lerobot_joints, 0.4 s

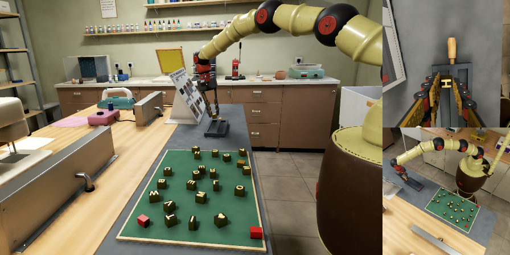R joints 27 59 8 48 -7 74 52, 700 -374 69, -20 -4 -98, -95 -24 21, 23. Torso joints 255. Base. Camera 246 771 400, 43 -84 -32, -89 -45 -4
{"j1.pos": 26.7, "j2.pos": 59.1, "j3.pos": 8.3, "j4.pos": 48.4, "j5.pos": -7.3, "j6.pos": 73.5, "j7.pos": 51.8, "grip.pos": 18, "t1.pos": 255.0, "forward.pos": 0.0, "left.pos": 0.0, "turn_left.pos": 0.0}

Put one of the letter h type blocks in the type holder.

{"j1.pos": 26.6, "j2.pos": 59.5, "j3.pos": 8.9, "j4.pos": 48.6, "j5.pos": -7.7, "j6.pos": 72.2, "j7.pos": 52.6, "grip.pos": 13, "t1.pos": 255.0, "forward.pos": 0.3, "left.pos": -0.2, "turn_left.pos": 0.0}
